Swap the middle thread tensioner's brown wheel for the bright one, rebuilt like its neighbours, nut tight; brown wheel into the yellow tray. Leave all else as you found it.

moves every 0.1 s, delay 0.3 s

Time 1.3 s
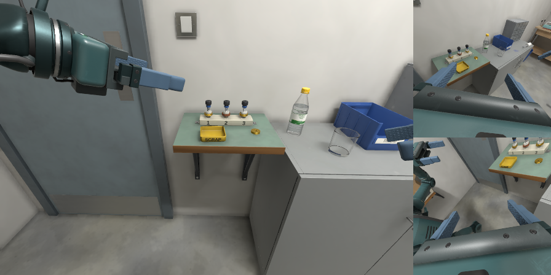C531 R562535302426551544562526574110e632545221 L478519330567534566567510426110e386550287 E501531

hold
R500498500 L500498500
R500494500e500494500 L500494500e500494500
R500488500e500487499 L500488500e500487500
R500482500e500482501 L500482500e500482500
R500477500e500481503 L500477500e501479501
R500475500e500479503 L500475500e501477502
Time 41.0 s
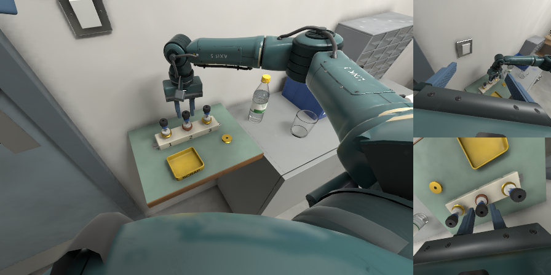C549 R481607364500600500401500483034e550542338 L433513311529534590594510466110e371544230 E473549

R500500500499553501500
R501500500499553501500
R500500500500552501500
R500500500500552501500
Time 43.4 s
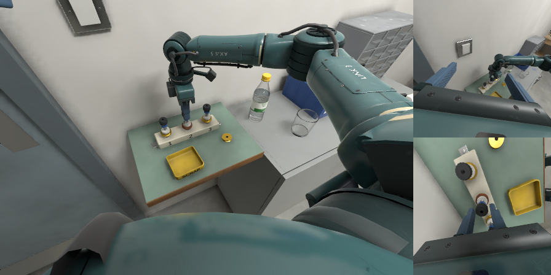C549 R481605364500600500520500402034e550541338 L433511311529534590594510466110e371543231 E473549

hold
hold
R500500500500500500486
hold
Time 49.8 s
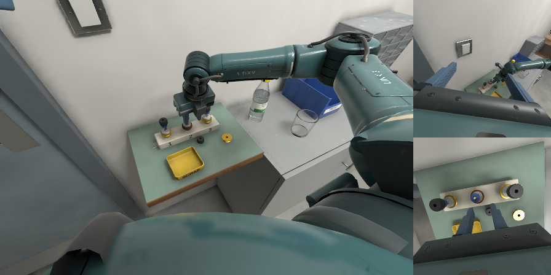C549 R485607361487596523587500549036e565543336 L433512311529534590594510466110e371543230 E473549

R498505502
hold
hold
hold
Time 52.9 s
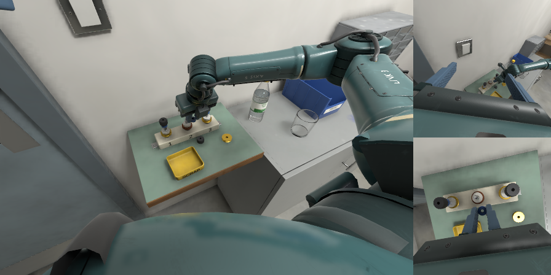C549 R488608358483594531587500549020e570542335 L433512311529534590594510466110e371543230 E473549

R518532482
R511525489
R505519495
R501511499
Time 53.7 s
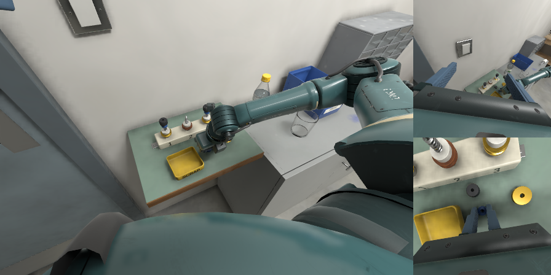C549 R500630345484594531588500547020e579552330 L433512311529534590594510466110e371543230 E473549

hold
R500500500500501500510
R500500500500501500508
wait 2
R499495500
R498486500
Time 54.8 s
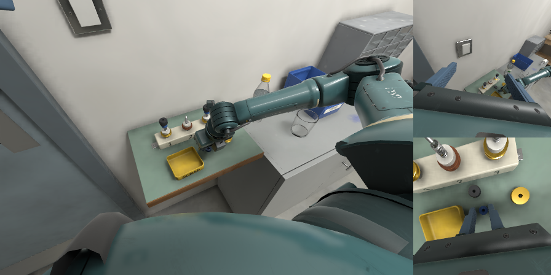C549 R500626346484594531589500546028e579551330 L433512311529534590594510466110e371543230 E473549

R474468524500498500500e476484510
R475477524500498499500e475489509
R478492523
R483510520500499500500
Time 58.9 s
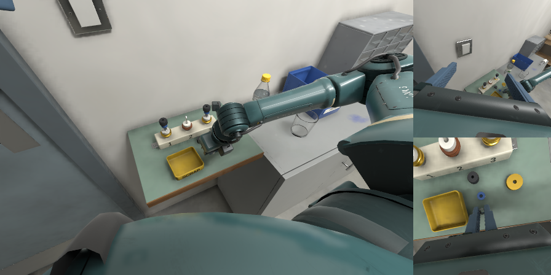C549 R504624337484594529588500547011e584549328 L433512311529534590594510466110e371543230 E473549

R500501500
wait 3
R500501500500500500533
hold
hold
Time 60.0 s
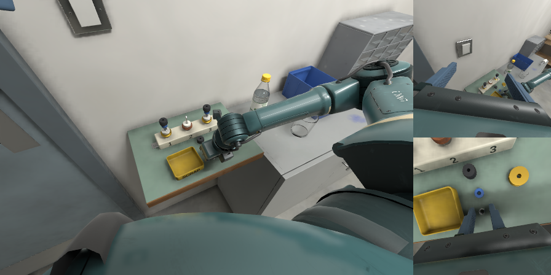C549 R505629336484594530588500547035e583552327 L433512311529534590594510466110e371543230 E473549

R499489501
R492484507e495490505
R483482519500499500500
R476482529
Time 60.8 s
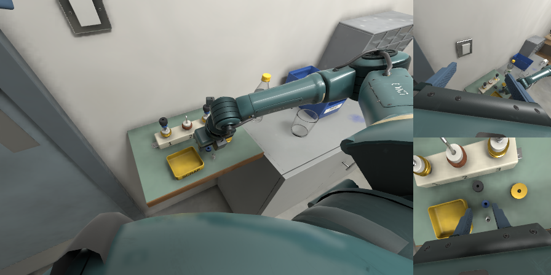C549 R498621344484594529588500547044e579548330 L433512311529534590594510466110e371543231 E473549

R476493529e476496507
R483501521e480499505
R491508512e489504502
R496508506501499500500
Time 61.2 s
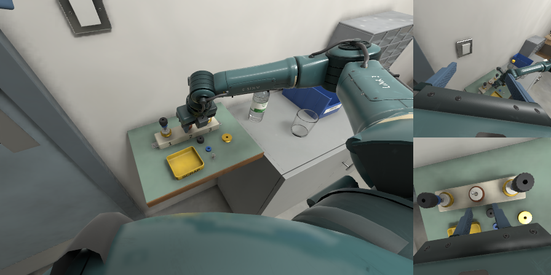C549 R485615359484594529587500549044e567546335 L433512311529534590594510466110e371543231 E473549

R500505502
hold
hold
hold
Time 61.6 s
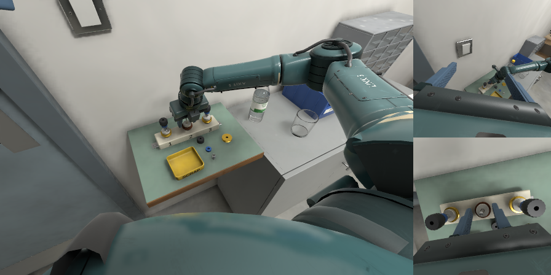C549 R481617365484594529587500550044e561547336 L433512311529534590594510466110e371543230 E473549

hold
hold
hold
R500500500500500500478
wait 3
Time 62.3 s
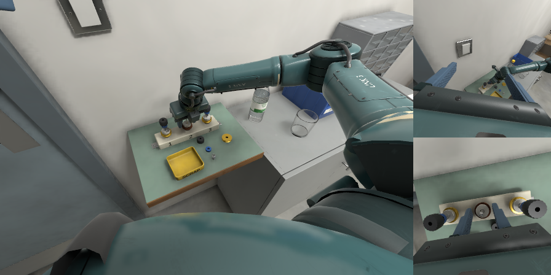C549 R481617365483594529587500550043e561547336 L433512311529534590594510466110e371543230 E473549

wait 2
R500495500500500500493
R500485500
R500476500
R500472500
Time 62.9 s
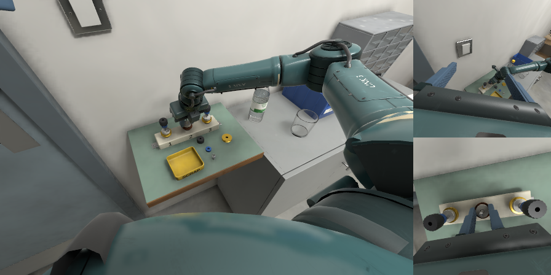C549 R481617365484594529587500550028e561547336 L433512311529534590594510466110e371543230 E473549

R502471499500501500500
R505469497500502500500
R511476493500502500500
R520491489500503500500
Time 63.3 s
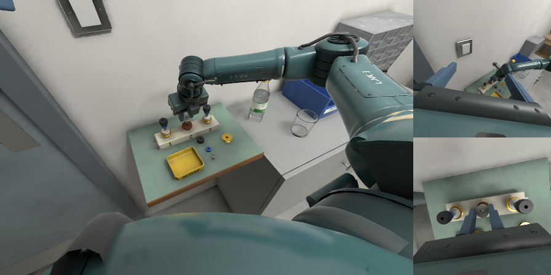C549 R481609365483594529587500550028e562543336 L433512311529534590594510466110e371543230 E473549

R528509484500504500500
R533523481499503500500e529505490
R535531479499503500500
R536533479500503500500
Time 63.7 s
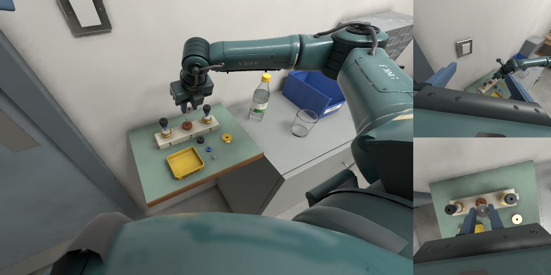C549 R485599362484594530588500547028e568539335 L433512311529534590594510466110e371543230 E473549

R537534478500503500500
R537534478500503500500
R533532481500503500500
R527530484500502500500
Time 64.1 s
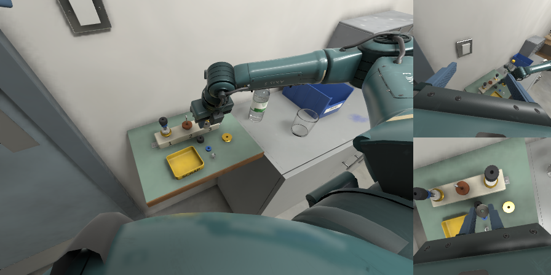C549 R500610353486594531590500543028e581542330 L433511311529534590594510466110e371543231 E473549

R518526489499502500500
R508519495
R503511499e498500501
hold
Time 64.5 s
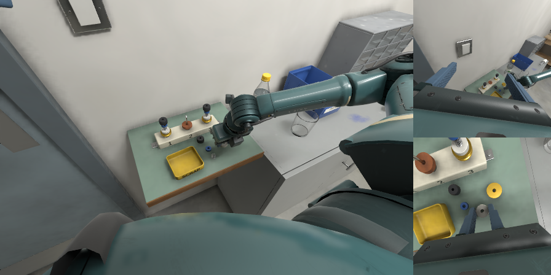C549 R514624345487594531592500539028e592547323 L433511311529534590594510466110e371543231 E473549

R500501500
hold
hold
hold
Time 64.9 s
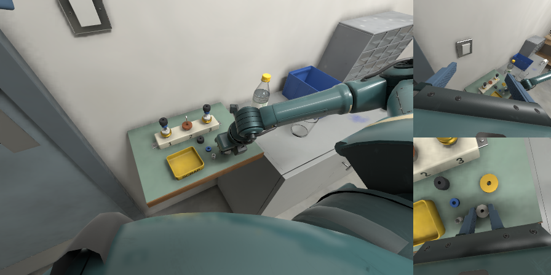C549 R517629344487594531593500538028e592548322 L433512311529534590594510466110e371543231 E473549

R500501500500500500526
hold
hold
hold
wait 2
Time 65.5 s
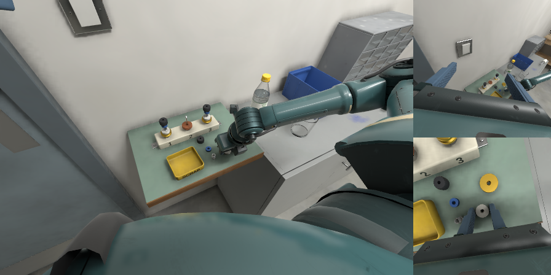C549 R517630343487594531593500538037e592548322 L433512311529534590594510466110e371543230 E473549

R500494499
R499483496500499500500
R491474499500498500500
R479473508501497500500
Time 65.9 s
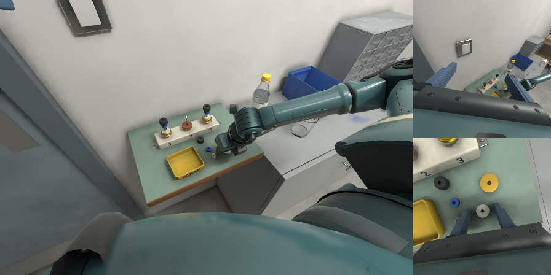C549 R517630344487594531593500538054e592548322 L433512311529534590594510466110e371543231 E473549

R466478518501496500500
R458484525500496500500
R453487528500496500500e458496523
R452488529500496500500e455494521
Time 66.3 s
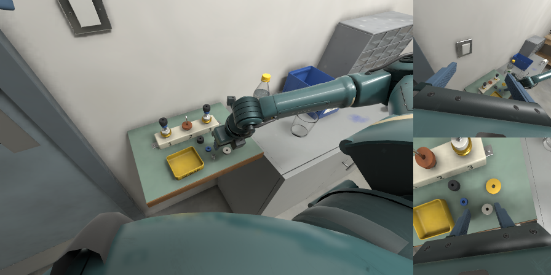C549 R512620344486594531592500540054e591546324 L433512311529534590594510466110e371543231 E473549

R455493528500496500500
R461501526500496500500
R472509521501497501500
R485514513501498501500
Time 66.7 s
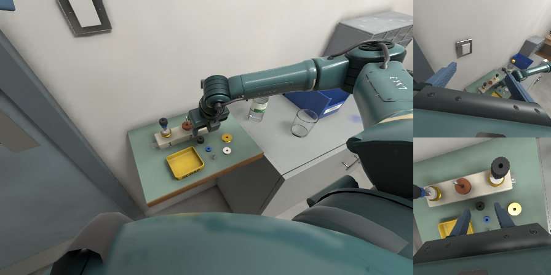C549 R493615356485594530589500546054e574545333 L433512311529534590594510466110e371543230 E473549

R495512506
R499506502
hold
R501501500
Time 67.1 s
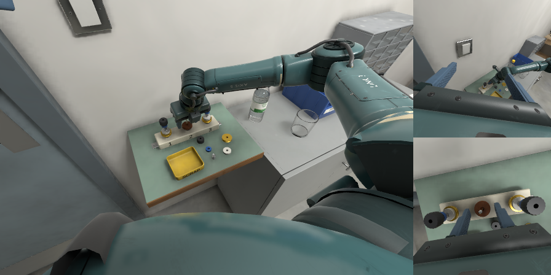C549 R481617365483594530587500550054e561547336 L433512311529534590594510466110e371543230 E473549

hold
hold
hold
hold
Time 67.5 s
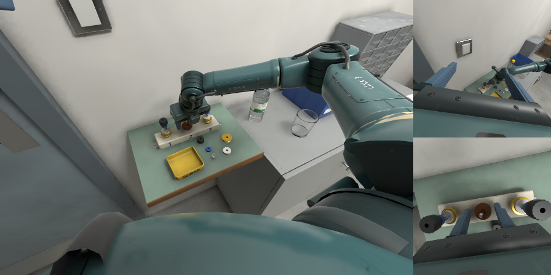C549 R481619365483594530587500550054e561548336 L433512311529534590594510466110e371543230 E473549

R500499500500500500478
hold
hold
hold
hold
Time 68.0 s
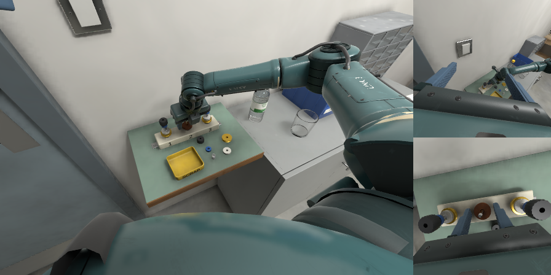C549 R481619365483594530587500550045e561548336 L433512311529534590594510466110e371543230 E473549

hold
R500495500500500500493
R500485500
R500476500
R500472500500500500504
R500468499
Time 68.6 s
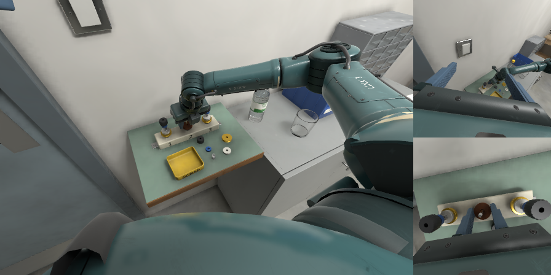C549 R481618365483594530587500550037e561547336 L433512311529534590594510466110e371543230 E473549

R501465498500499500500
R500466492500498500500e504483500
R500473483500498500500e503484499
R500488473500497499500
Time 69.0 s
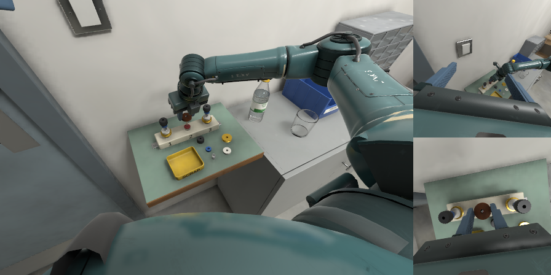C549 R481607365483594530587500550037e563543336 L433512311529534590594510466110e371543230 E473549

R500508464500496499500
R499523458500496500500
R499532456499496501500
R499534457499497501500
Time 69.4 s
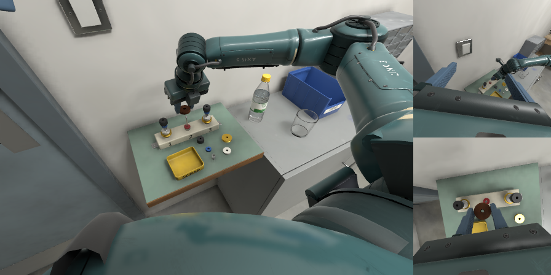C549 R481596358482594529585500553037e565537336 L433512311529534590594510466110e371543230 E473549

R499535458500497500500
R499532466500497500500
R500527478e493513500
R500517490499499500500
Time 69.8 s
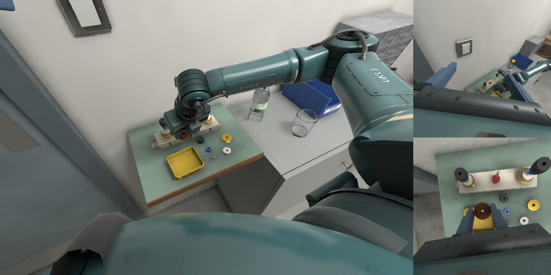C549 R480608340480594528582500557037e564543336 L433512311529534590594510466110e371543230 E473549

R500507496
hold
R500500500
hold
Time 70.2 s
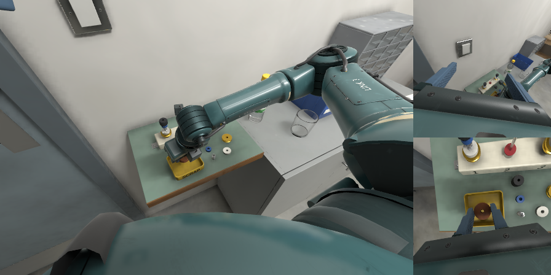C549 R480619330479594527580500560037e561549336 L433512311529534590594510466110e371543230 E473549

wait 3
R501507500
R501514501
R501518501501500500500
R501517501
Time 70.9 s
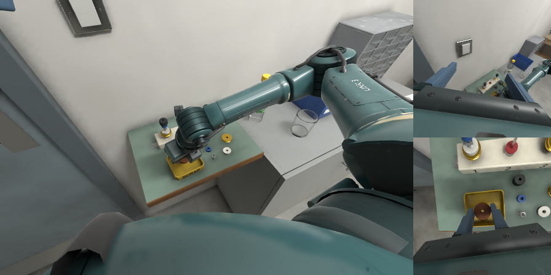C549 R480619330479594527580500560037e561549336 L433512311529534590594510466110e371543230 E473549

R500514500
R500509500
R500504500
hold
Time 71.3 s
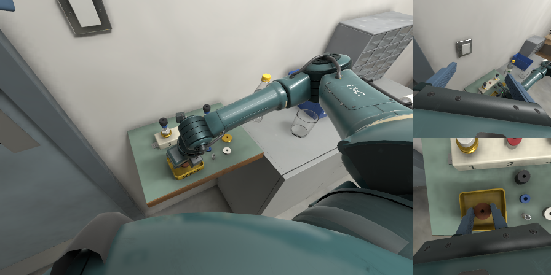C549 R481626330480594528580500560037e561553335 L433512311529534590594510466110e371543230 E473549

hold
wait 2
R501501500499500500513
hold
hold
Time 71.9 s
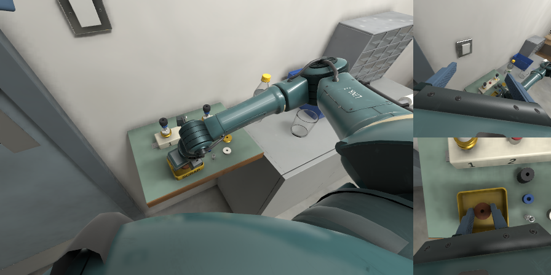C549 R481628330479594528580500560037e560554335 L433512311529534590594510466110e371543230 E473549

hold
R501495499
R504486496500501500500
R509474495501503500500e508486501
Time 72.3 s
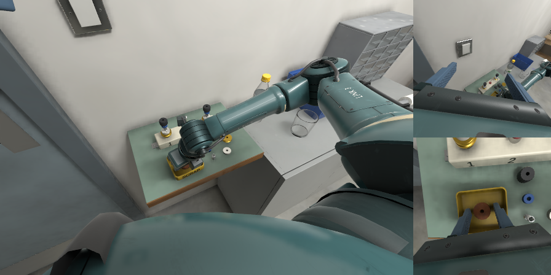C549 R481629330479594527580500560050e561554335 L433512311529534590594510466110e371543230 E473549

R516465496501505500500e515480500
R525465503500507500500e526480496
R533474514500509500500e536483491
R537486523500509500500
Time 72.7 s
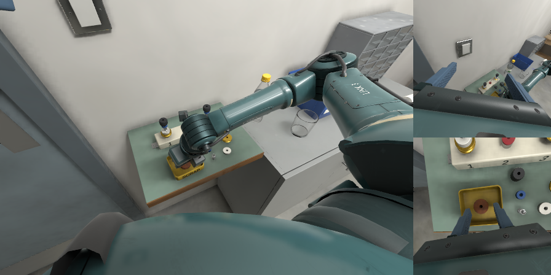C549 R484621328480594529582500557050e563551335 L433512311529534590594510466110e371543230 E473549

R537498528500507500500
R536507531500506499500
R535511533500506499500
R534513533500506500500
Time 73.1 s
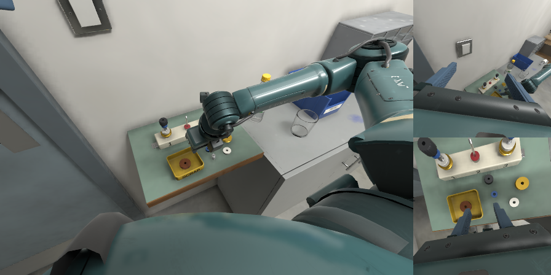C549 R498611335483594531588500547050e577544332 L433512311529534590594510466110e371543230 E473549

R533514533500506500500
R526514527500505500500
R515514519501504500500
R506511510e498500501
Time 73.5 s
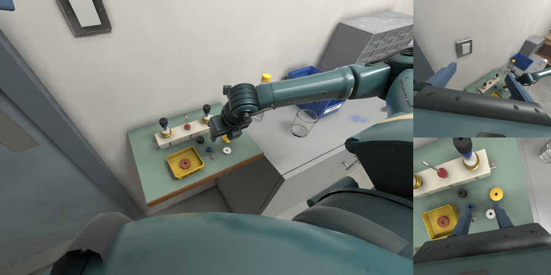C549 R513616349486594532592500539050e590544324 L433512311529534590594510466110e371543230 E473549

R502505504
R500501501500500500500
hold
hold
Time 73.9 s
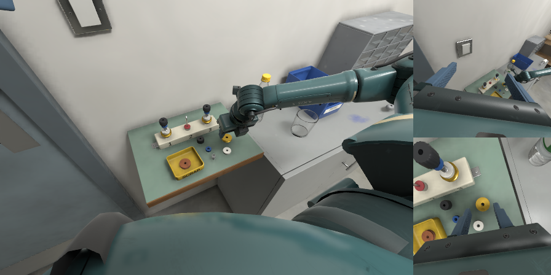C549 R519621356488594533594500535050e594545322 L433512311529534590594510466110e371543230 E473549

hold
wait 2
R499509503500500500504
R498518505
R498521506
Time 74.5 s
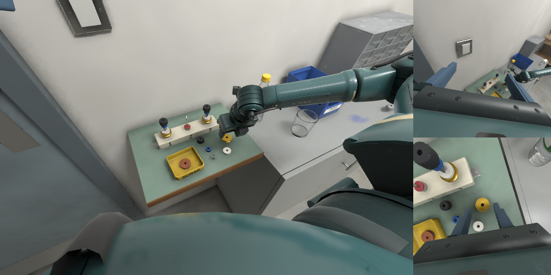C549 R519621356488594533594500535050e594545322 L433512311529534590594510466110e371543230 E473549

R498516505
R499508503
R500502501
hold
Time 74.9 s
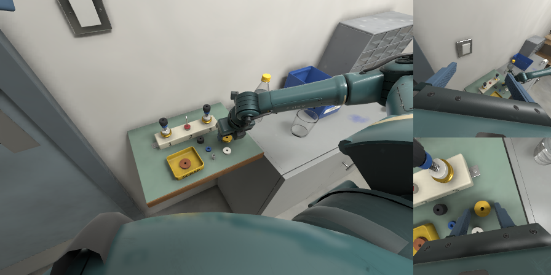C549 R518628358488594533594500535054e592547323 L433512311529534590594510466110e371543230 E473549

R500500500
hold
hold
R500500500500500500478
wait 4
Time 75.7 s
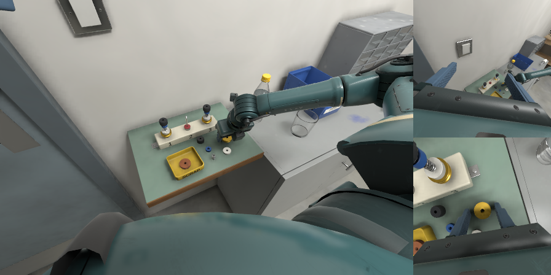C549 R518630358488594533594500535053e591548324 L433512311529534590594510466110e371543230 E473549

hold
R498495500500499500494
R495486501
R486478503500498500500
R473473505500496500500
